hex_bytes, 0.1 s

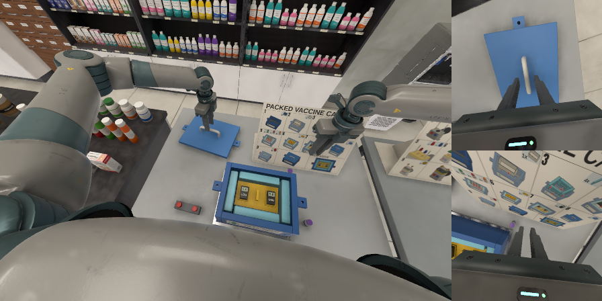R 360 517 318, 0 100 0, 100 0 -2, 18. L -87 599 530, 0 100 0, 36 0 93, 40. Base. Camera 694, 0 85 53, 100 0 0

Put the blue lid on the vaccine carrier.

800800800800800800DBB7FF7FF880800800800AFF800800800
